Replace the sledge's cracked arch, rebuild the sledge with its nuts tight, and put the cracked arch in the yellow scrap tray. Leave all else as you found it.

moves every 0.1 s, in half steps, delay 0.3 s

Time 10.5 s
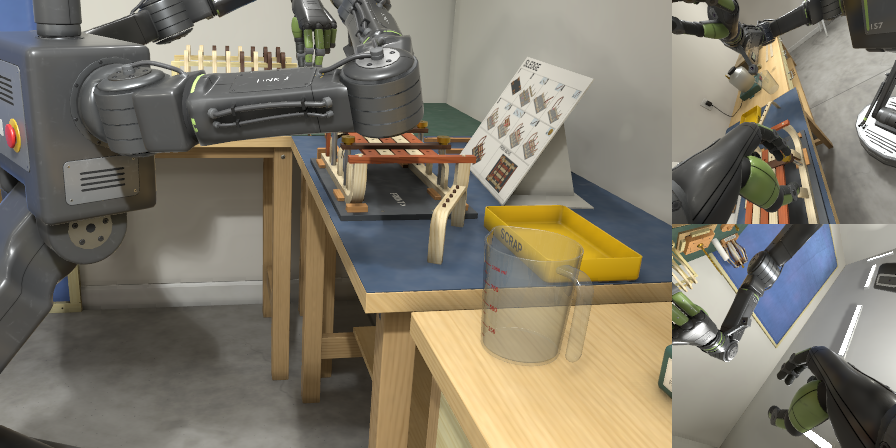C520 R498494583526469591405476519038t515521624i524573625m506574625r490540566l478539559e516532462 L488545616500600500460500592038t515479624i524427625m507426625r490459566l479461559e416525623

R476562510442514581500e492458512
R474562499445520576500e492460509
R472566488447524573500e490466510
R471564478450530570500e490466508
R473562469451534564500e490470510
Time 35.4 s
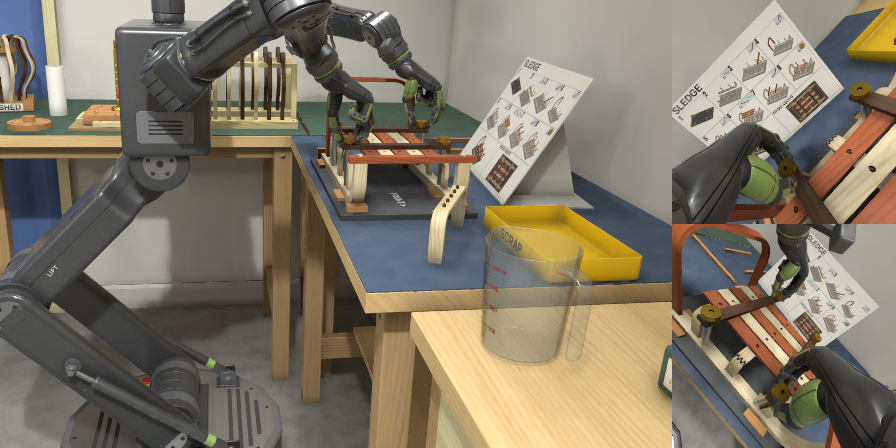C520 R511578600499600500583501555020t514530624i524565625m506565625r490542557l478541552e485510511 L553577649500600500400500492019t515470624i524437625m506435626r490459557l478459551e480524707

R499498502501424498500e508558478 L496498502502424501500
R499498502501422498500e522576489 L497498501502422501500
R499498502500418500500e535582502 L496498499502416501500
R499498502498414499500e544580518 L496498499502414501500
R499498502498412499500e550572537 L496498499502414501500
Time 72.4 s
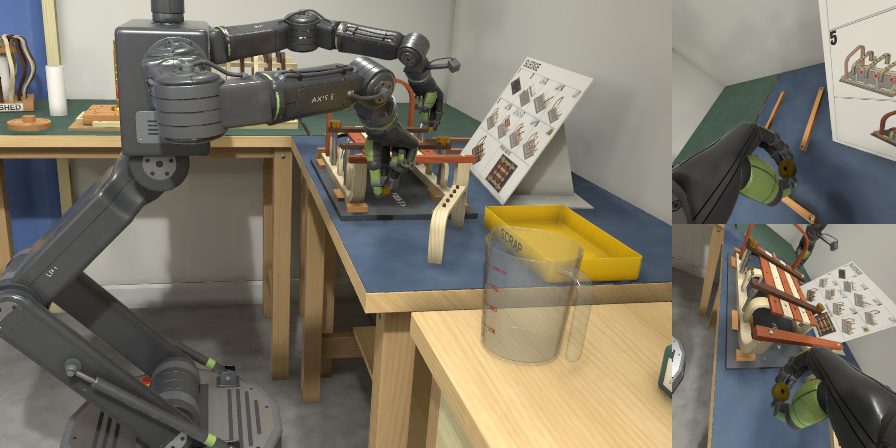C520 R526595549502600500553499585020t514530624i524565625m506564625r490542556l478542551e453546483 L566595708498600499445498417020t515471624i524437625m506436625r490457556l478459551e480537712

R498534499 L497532501t501486496m500507498
R497516501 L497514501
hold
hold
hold
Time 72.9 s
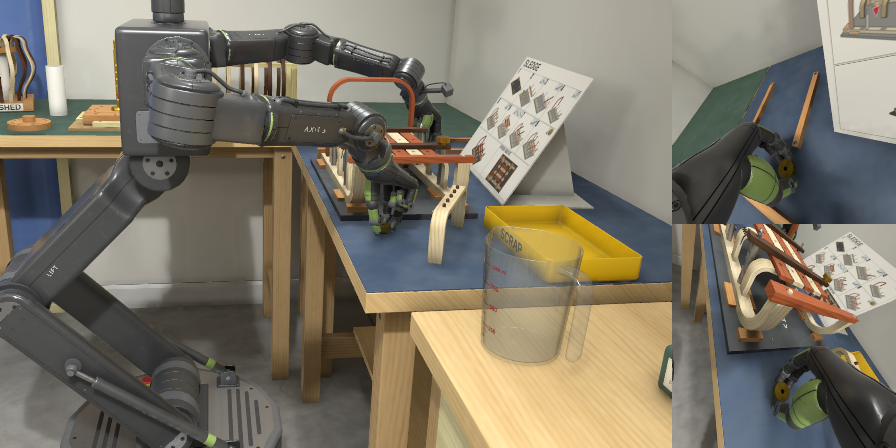C520 R527607547501600500558499581020t515530624i524565625m506564625r490542556l478542551e453547483 L566607711498600499442498419020t515471624i524437625m506436626r490457556l478459551e480543714

hold
R501496503
hold
hold
hold
Rt500506498i500497499m500497499 Lt500493498i499503499m500504498
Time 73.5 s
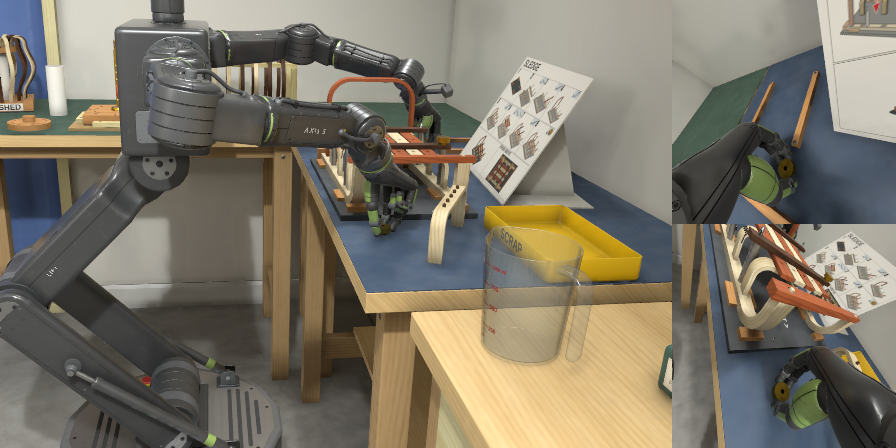C520 R527607548502600500558499581020t515530624i524565625m506564625r490542556l478542551e453547483 L566607711498600499442498418020t515471624i524437625m506436626r490457556l478459551e480543714

Rt499500500i500499500m500499500 L499498502t500501500i500501500m500501500
Rt500498500i500502500m500502500 Lt500502500i500498500m500498500
R499494502t500496500i500505500m500504500 L497494501t500503500i500496500m500495500
R497478501t501493500i500508500m500509500r500499502l500499501 L497472501t500507500i500490500m500490500r500501502l500501501
R498458503500502500500t501493500i500506500m500507500l501498505 L496448499500504500500i500492500m500492500r500503503l500502505
R501444506500508500500r500499506l500499503 L489426488500516500500t500504500m500496500r500502506l500501504e485460514
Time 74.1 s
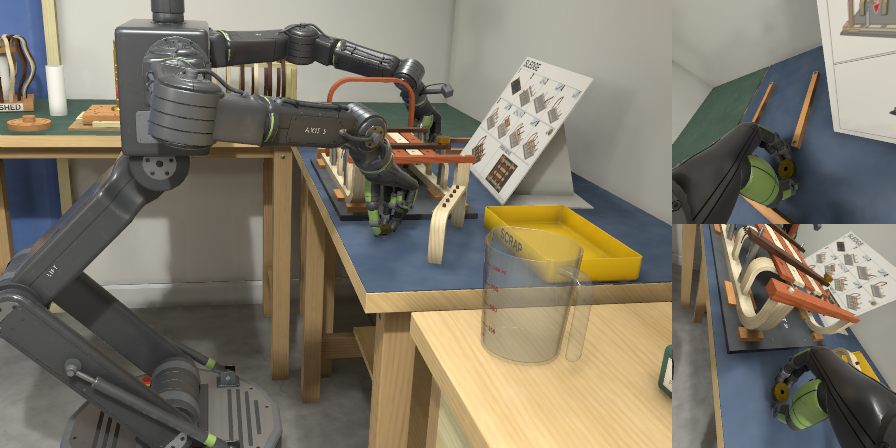C520 R527607548502600500558499581025t514527624i524567625m506566625r490542556l478542551e453547483 L566606711498600499442498418025t515474624i524435625m506433626r490457556l478459551e480543714

R506438512500516500500r500499504l501498503 L481414478500528500500r500501504e473454525
R514436519500530500500l501498503 L475416466500542500500l501501504e467456531
R521438526500542500500r500500502 L472424459500552500500r500500502l501501504
R525446531500548500500r500500502 L470430455499556502500r500500502
R526452533500550500500r500500502l500500502e548480518 L468432454499556502500r500500502
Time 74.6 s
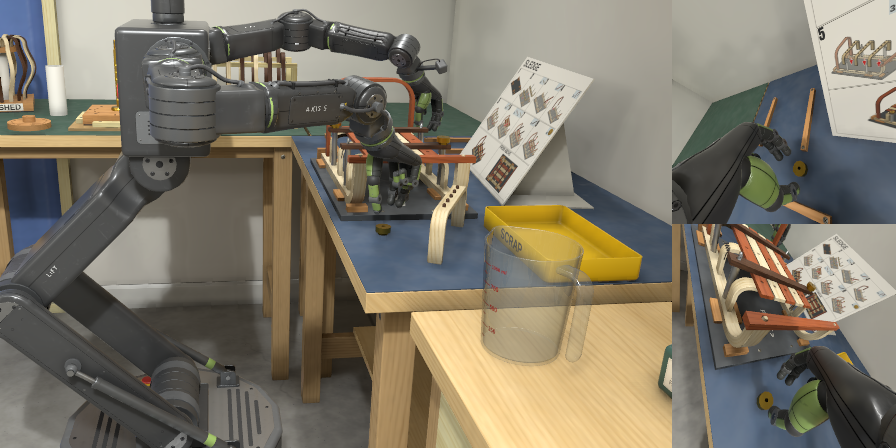C520 R529593550502600500568499573038t515520624i524573625m506573625r490540562l479539556e454546483 L563587706498600500427499432038t515480624i524427625m506426626r490460561l478460556e474533719

R526454533500550500500r500500502e555474523 L467434453498556499500r500500502l500500501e484484516
R525456534500552500500r500500502e560472529 L468432451498558499500r500500502e472484520
R524460536500554500500l500501501e566472535 L465436452498560499500r500500502
R524460539502552501500 L466432450498560499500
R523466540502552501500 L465438452500558500500
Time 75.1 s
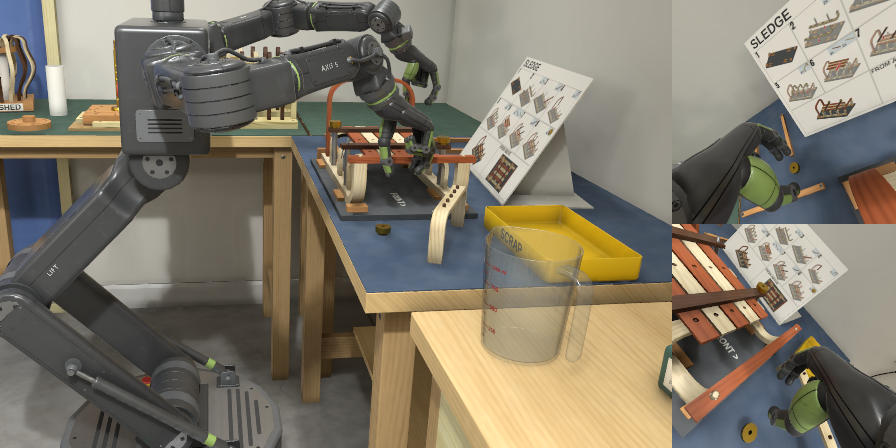C520 R536580558501600499594499535038t515520624i524573625m506573625r490540565l479538559e467540488 L555570693498600501402498479039t515480624i524427625m506426626r490460565l478461559e466527726

R524470543500552500500 L464440451500558500500
R525476549500552500500 L459448447499560502500
R524480553500552500500 L452456446499560502500e498492499
R520484555500552500500 L448466442498560499500
R520488555500550500500 L446476441498560499500
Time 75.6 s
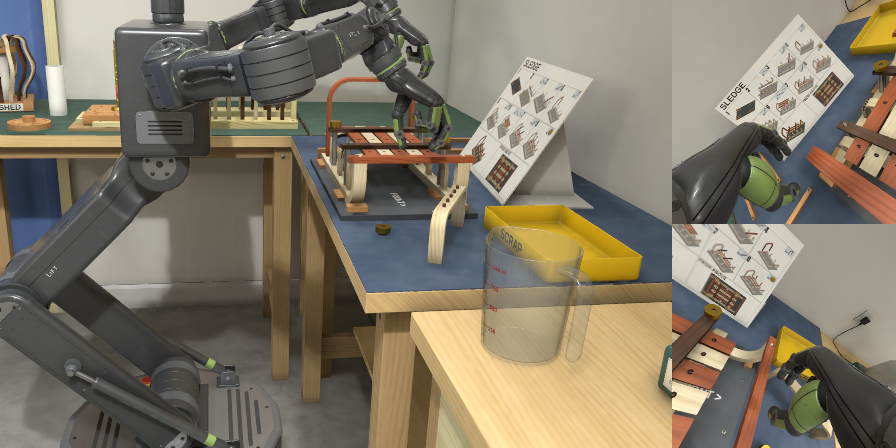C520 R544572570500600499599500486038t515520624i524573625m506573625r490540566l479539560e487532503 L545553679499600502406498535039t515480624i524427625m506426626r490460566l478461559e463525728

R520490555500550500500e552474594 L444488437499562502500
R522490556500552500500e543466597 L445496435499562502500
R522488556501552498500e532458602 L442502436500560500500
R520490555501550498500e520456601 L441508440500560500500
R520490555500550500500e512460606 L441522448499560502500
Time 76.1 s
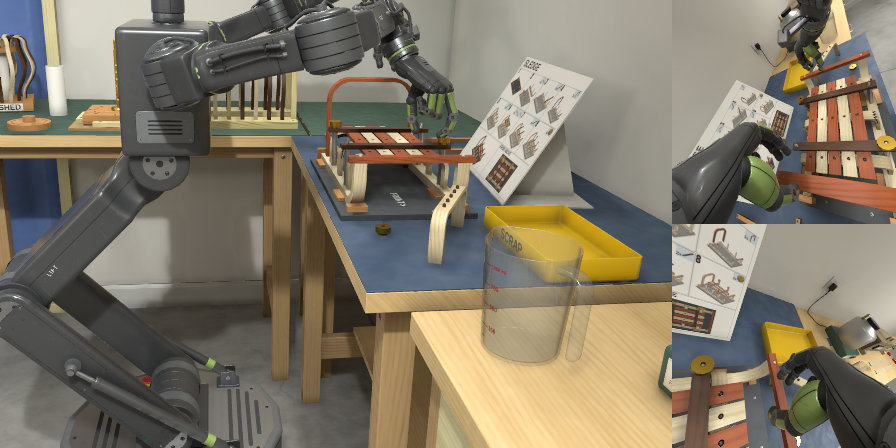C520 R550569585499600499581500441038t515520624i524573625m506573625r490540566l479539560e502523528 L531548662500600501441499581039t515480624i524427625m506426626r490460566l478461559e464525727

R520492555500550500500e508466612 L441532452499560502500
R522496556501550498500e505484613 L442542458499558502500
R521500554501548498500e506508611 L441550462499558502500
R519514547501542498500 L443560466500556500500
R515524535501534498500 L451564469498548499500
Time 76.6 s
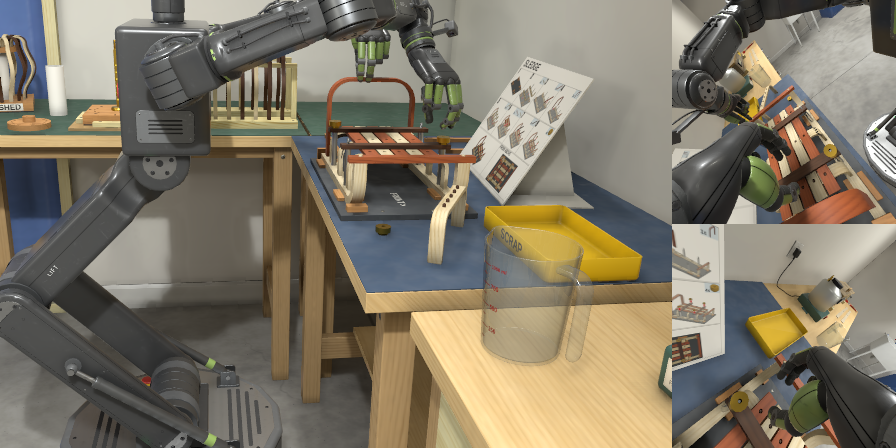C520 R556567599499600500549500413038t515520624i524573625m506573625r490540566l479539560e505515551 L517554649500600501488499599039t515480624i524427625m506426626r490460566l478461559e468530724

R508532520500522500500 L464562478499534502500e513536492
R502534508500512500500 L480558486499520502500e504524498
R500530500 L490548493500508500500e503524499
R499526497 L495538497e499522502
R499514497e503508499 L499518497
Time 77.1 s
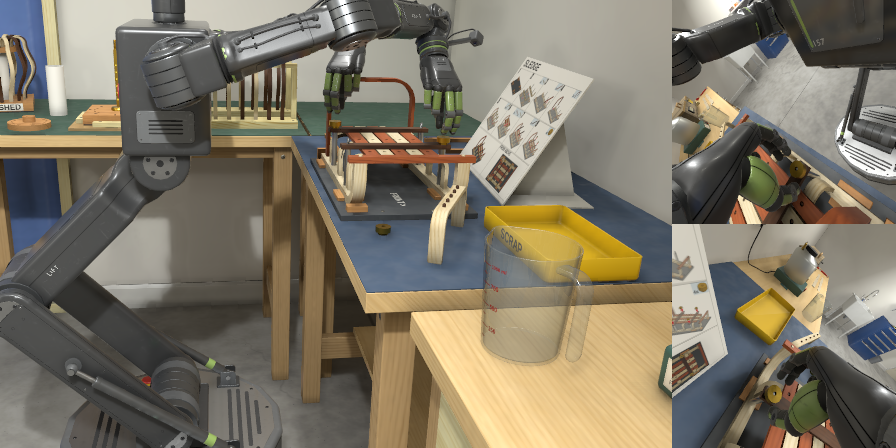C520 R560574609499600500519500402038t515520624i524573625m506573625r490540566l479539560e507521574 L505571642500600500531500595039t515480624i524427625m506426626r490460566l478461559e473540722

hold
hold
hold
L498498499
hold
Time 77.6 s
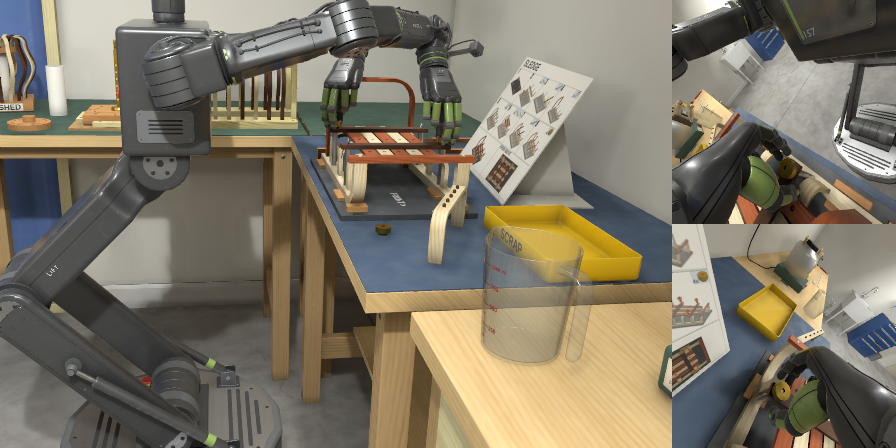C520 R560578610499600500518500402038t515520624i524573625m506573625r490540566l479539560e508524575 L504578642500600500532500595039t515480624i524427625m506426626r490460566l478461559e473542722

R498498496 L499498497
R496498495 L499498494
hold
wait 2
R498496496500498500500t500505500i500495500m500494500 L498496499500498500500t500494500i500505500m500507499
R497496493t500511500i500489500m500488500 Lt500488500i500511500m500513499
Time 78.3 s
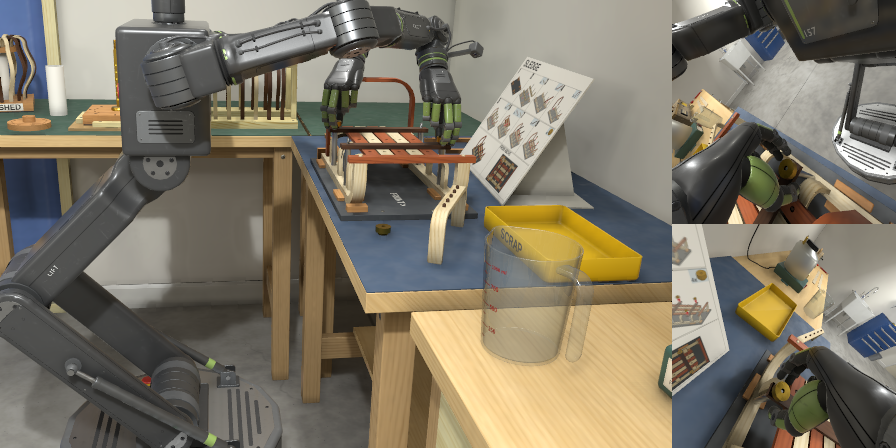C520 R560579609499600500518500402038t515520624i524573625m506573625r490540566l479539560e508524574 L504578641500600500532500595039t515480624i524427625m506426626r490460566l478461559e473543722

R496498495500498500500t500511500i500489500m500488500 L498498499500498500500t500488500i500511500m500513500
Rt500510500i500489500 L498498499500498500500t500490500i500511500m500510500
R498498499500498500500t500502499i499499500m500498499 L498500499t501496498i499499499m500501498
R498500499500492500500t501511496i498496498m500495497r500501498l500500498 L498500499500492500500t502487495i498502498m499505496r500500497l501499498
R498500499500466500500t502520493i498492496m500491495r500500497l501500497 L498500499500466500500t502478492i498506497m499509495
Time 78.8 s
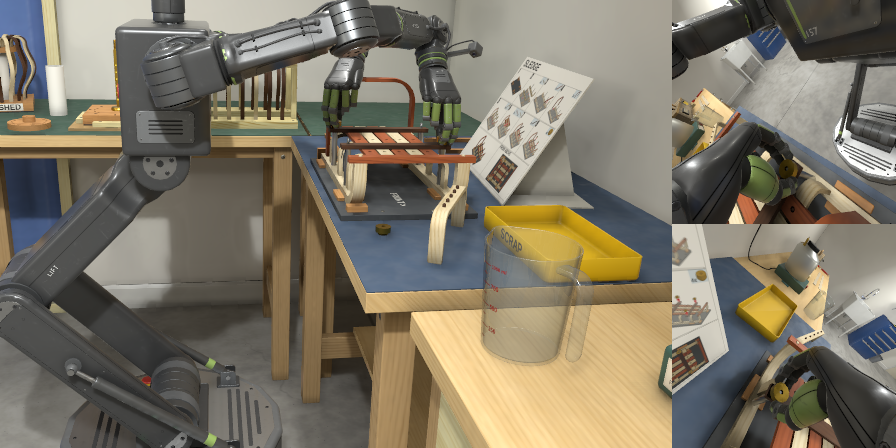C520 R560578608499600500519500402021t515528625i525564626m506563626r490540566l479539560e508523573 L504577641500600500531500595021t515472625i525437626m507436627r490460566l478461559e473542722

R498498499501438498500t502522493i498490497m500490496r500500497 L498498499501438498500t502480493r500500497l501500497
R497498498501426498500i498488496m500490496r500500497l501501497e496474434 L497498498501426498500t502479493i499510497m500512495r500500497l500500498
R497498498502424501500r500500497 L497498498500424500500r500500497l500500498
R498498499502422501500r500500497l500500498 L498498499500422500500r500500497l500500498
R498498499500424500500r500500497l500500498 L498498499500422500500
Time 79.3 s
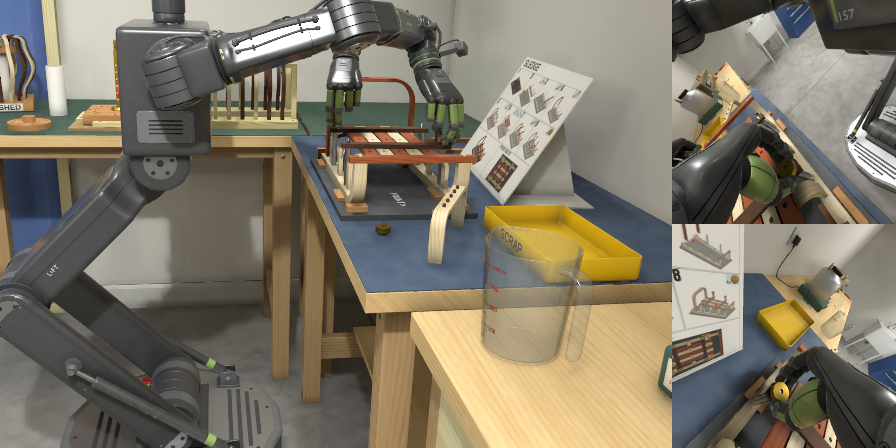C520 R560578608500600500555500417019t516530624i523565625m506562625r490540562l479540556e508519563 L504578641500600501492499600019t515470624i524436625m506435625r490460562l479461556e467540728

R498498499500424500500e490496430 L497498498500422500500r500499497l500499498
R498498499500430500500t500521493r500501498l500501498 L497498498500428500500
R498498499501456498500 L498498499498454499500m499512496r500499498l500499498
R497498501503484499500
R497498501r499501499l500501499 Lt504479493i498508498r499499499l500499498
